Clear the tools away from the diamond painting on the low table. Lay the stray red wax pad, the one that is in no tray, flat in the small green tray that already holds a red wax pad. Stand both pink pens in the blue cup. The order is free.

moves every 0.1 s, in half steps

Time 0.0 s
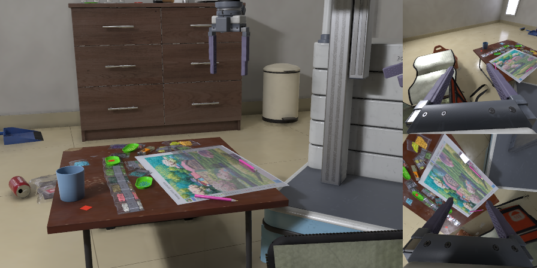C514 R517533539500600500585500447080e492401549 L574521425407533515515499599080e629431391

hold
R499504498506498500500
R496508493516494500500
R496512491527490499500
R498510491537486499500
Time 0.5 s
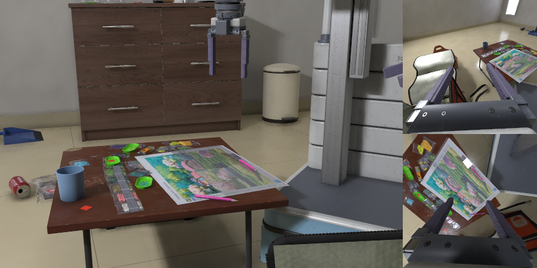C514 R516534538500600510587505451080e488403541 L574521425407533515515499599080e629431391

R499508496543484501500
R499504498545482502500
R499504498545480503500
R497504495545478503500
R499506489542474505500
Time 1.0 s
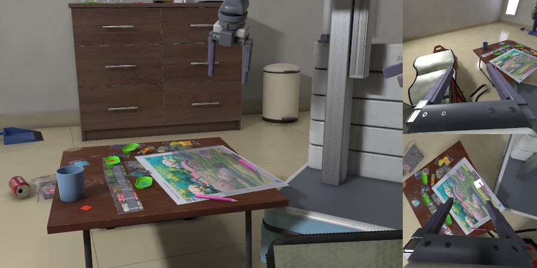C514 R516536537495591541593520468080e484412508 L574521425407533515515499599080e629431391

R498508483540472504460
R498508477538470506460
R497510472538468506460
R498510467534464505484
R499510463530462504500
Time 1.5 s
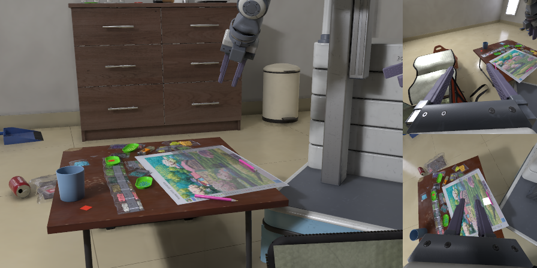C514 R516538532479577561596528497024e497425472 L574521425407533515515499599080e629431391

R501512457526460503500
R502514453523456500500
R504516447519454497500
R504516445516454496500
R505518441514454493500
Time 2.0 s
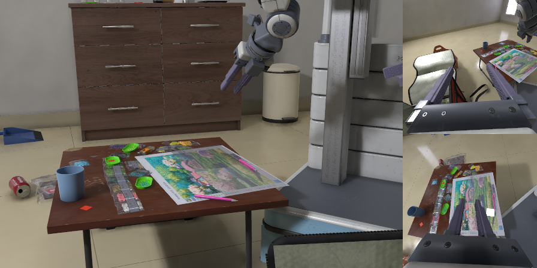C514 R516540523461568563592526529024e521434450 L574521425407533515515499599080e629431391

R506518439512454493500
R506520437513452491500
R506520437510452492500
R506520437511452490500
R509520436509454490500
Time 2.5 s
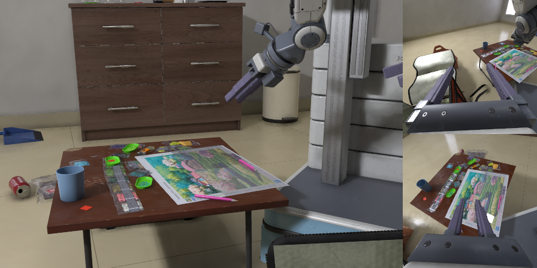C514 R517545508443565551576516563024e544439441 L574521425407533515515499599080e629431391

R509520434511454490500
R509520434510452492500
R509520434510452492500
R511520435510454492500
R512518439510458492500
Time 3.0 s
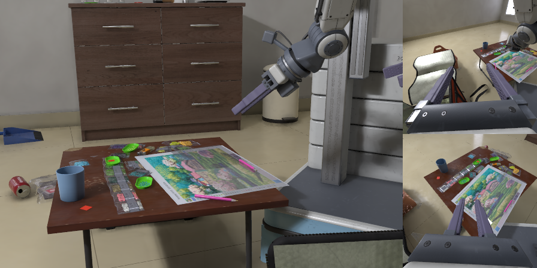C514 R519549494433565534550507586024e560442439 L574521425407533515515499599080e629431391

R510516445510460492500
R508514453508466494500
R508512461507472496500
R505508472505482497500
R504504485502490499500
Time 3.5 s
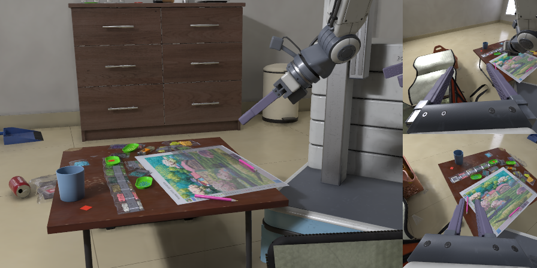C514 R521552486429566524532500595024e568443439 L574521425407533515515499599080e629431391

R501502496
hold
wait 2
R500500500
R500508500e498508499 L500508500e500508500
R500520500e498520499 L500520500e500520500
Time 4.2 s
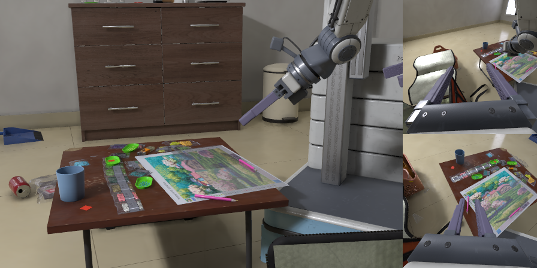C514 R521552485429566523530500595024e568443439 L574521425407533515515499599080e629431391

R500538500e498536499 L500538500e500538500
R500552500e498552501 L500552500e500552500
R500562500e499562502 L500562500e500562500
R500562500e499562502 L500562500e500562500
R500554500e500554500 L500554500e500554500
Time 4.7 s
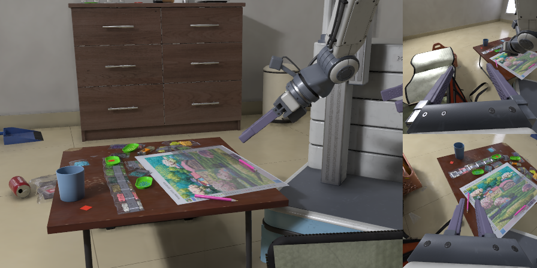C514 R521563485429566523530500595024e568454440 L574532425407533515515499599080e629442391

R500554500e500554500 L500554500e500554500
R500552500e500552500 L500552500e500554500
R500550500e500550500 L500550500e500550500
R500548500e500548500 L500548500e500548500
R500548500e500548500 L500548500e500548500
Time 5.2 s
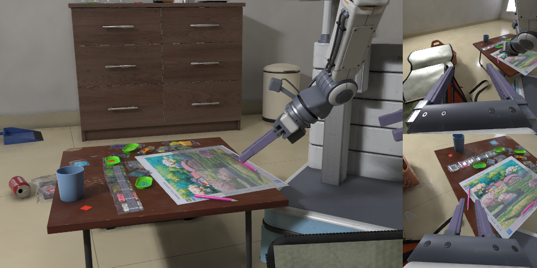C514 R521574485429566523530500595024e568465440 L574543425407533515515499599080e629453391

R500548500e500548500 L500548500e500548500
R500546500e500546500 L500546500e500548500
R500544500e500546500 L500544500e500546500
R500542500e501544498 L500542500e500544500
R500536500e499536498 L500536500e500536500
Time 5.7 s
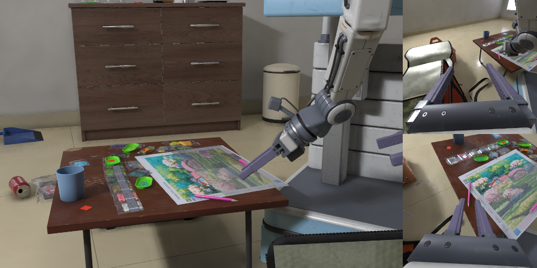C514 R521584485429566523530500595024e568475440 L574553425407533515515499599080e629463391

hold
L500508500
R500502500
hold
hold
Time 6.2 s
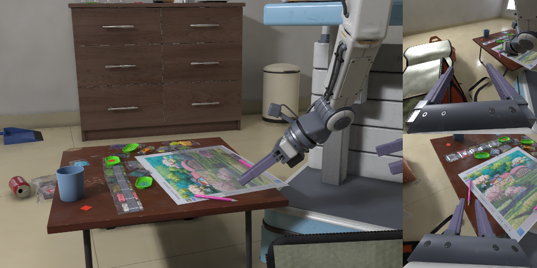C514 R521586485429566523530500595024e568478439 L574555425407533515515499599080e629465391

hold
R486518505
R473534507500500500494
R464546511
R464544509498498499500
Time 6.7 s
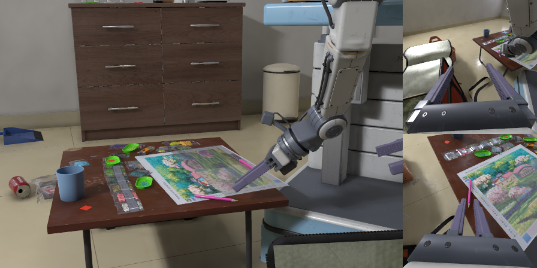C514 R517592486429566523531500595018e563482440 L574555425407533515515499599080e629465391

R469538508
R473530507
R482522506
R489516501
R496510501
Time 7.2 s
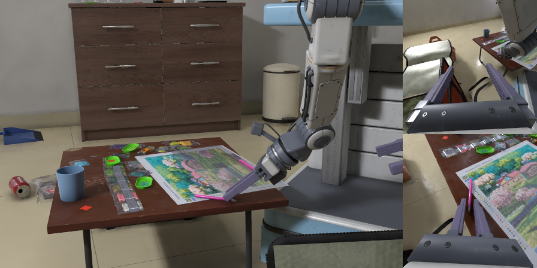C514 R512597488429567522530500595018e554488442 L574555425407533515515499599080e629465391

hold
hold
hold
R500500500500500500496
hold
R500500500500500500496
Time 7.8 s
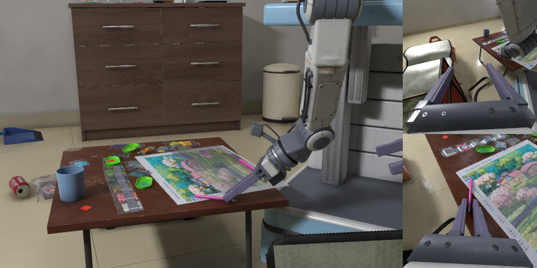C514 R512598488429567522530500596014e554489443 L574555425407533515515499599080e629465391

hold
R500500500500500500497
hold
R500500500500500500497
hold
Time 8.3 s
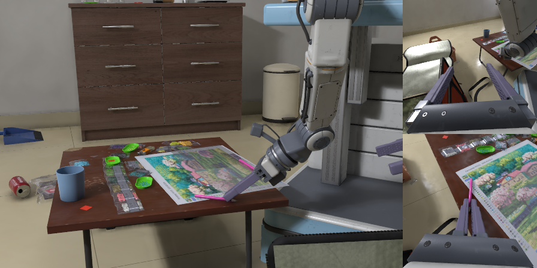C514 R512598488429567522530500596006e554489443 L574555425407533515515499599080e629465391

hold
R500476500500500500506
R498454501500502500500
R485440502489508501500
R469442506478518505500
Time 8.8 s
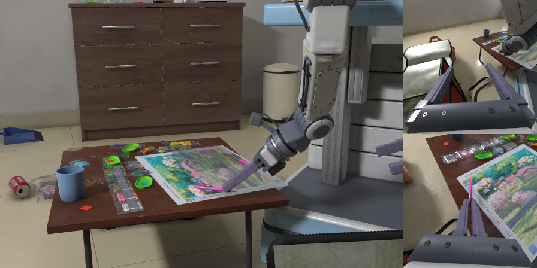C514 R511591488429567522532503595006e552484441 L574555425407533515515499599080e629465391

R456452509469524508500
R450460510464526509500
R446468509463526509500
R446472510461528508500
R446476510459528508500
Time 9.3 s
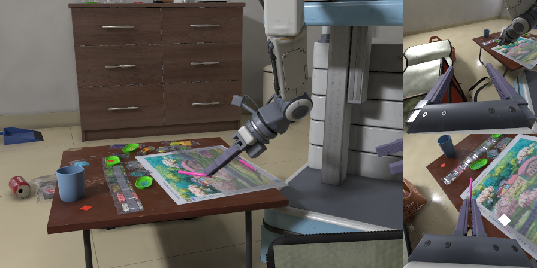C514 R500583490429568517549529582006e533476445 L574555425407533515515499599080e629465391

R446478510459526508500
R446480510459526506500
R446482510459524506500
R446482510460524504500
R446482510458524503500
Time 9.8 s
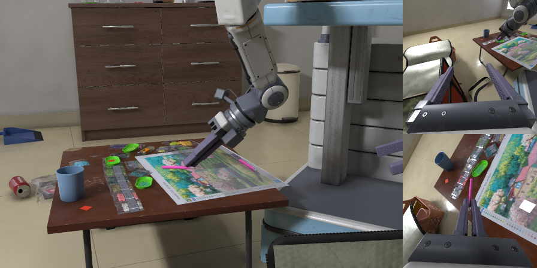C514 R489579492429570510560553559006e513471456 L574555425407533515515499599080e629465391

R446482510458524501500
R446482510458524501500
R446482510458524501500
R446482510457524499500
R447484511457522499500
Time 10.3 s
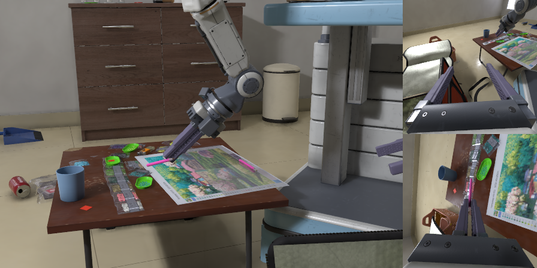C514 R478576494430571502568566532006e496465474 L574555425407533515515499599080e629465391

R447484511457522497500
R449484512458522495500
R447482511458522495500
R449484512456520493500
R447484511456520493500
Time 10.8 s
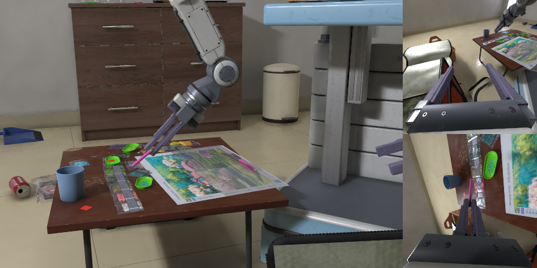C514 R466572496432572489573568495006e486458493 L574555425407533515515499599080e629465391

R447484511457520491500
R447482511457518489500
R447482511458518487500
R447482511458518485500
R446482510458518485500
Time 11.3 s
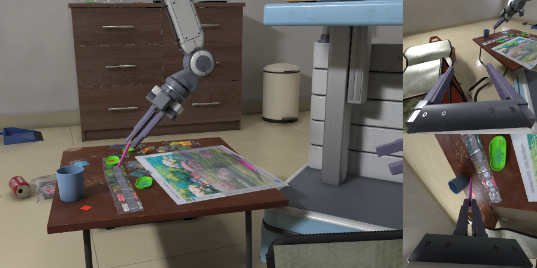C514 R455568498435572476575556465006e483451511 L574555425407533515515499599080e629465391

R446482510459518483500
R444482510459518483500
R442482509459518481500
R440482507460518479500
R438480507462518480500
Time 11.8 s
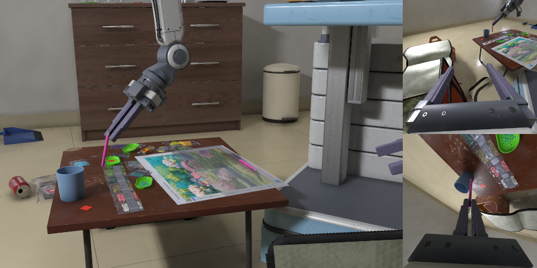C514 R443565500441571462575531442006e483446523 L574555425407533515515499599080e629465391

R435480504464518480500
R433478503465516483500
R434480499466514487500
R441482497470512490500
R452486496473510491500
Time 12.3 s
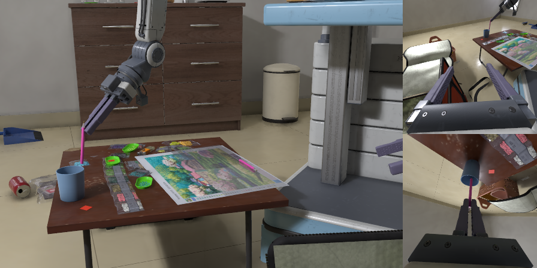C514 R429561500444567451570507429006e483447529 L574555425407533515515499599080e629465391

R462488496479508492500
R476490498
R488494499492502498500
R496498499
hold
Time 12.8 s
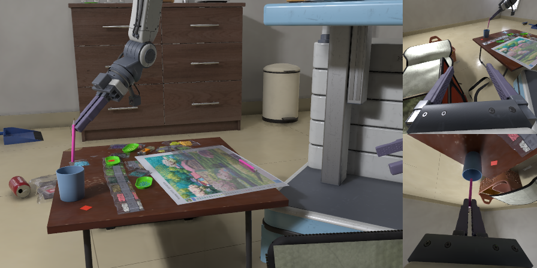C514 R425559500445565447569500427006e483448531 L574555425407533515515499599080e629465391

hold
R504524501502500501500
R505546503
R506566502
R502568501
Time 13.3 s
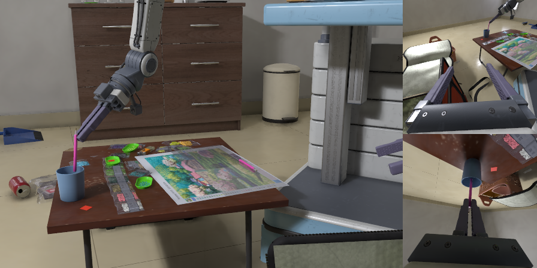C514 R426567500445565448569500427006e482454531 L574555425407533515515499599080e629465391

R502564499
R502556499
R502546501
R502538501
R500528500
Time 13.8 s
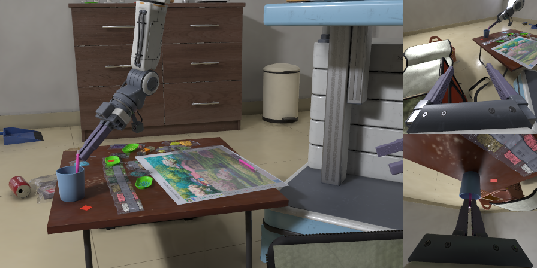C514 R426578500445565448569500427006e482465531 L574555425407533515515499599080e629465391

R500520500
R500510500
hold
hold
R500500500
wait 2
R500500500500500500514
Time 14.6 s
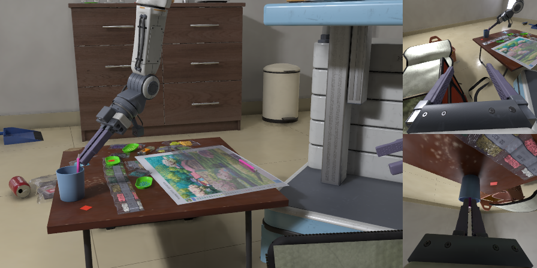C514 R426580500444565448569500427006e482468531 L574555425407533515515499599080e629465391

hold
hold
hold
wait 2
R508470508
R517444515501500502500
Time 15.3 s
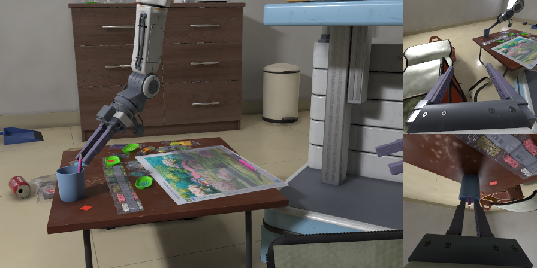C514 R426579500445565448569500427020e482467531 L574555425407533515515499599080e629465391

R519434515506490510500
R518448511512480518500
R515466506518470525500
R512478501519468530500
R509488498520466532500
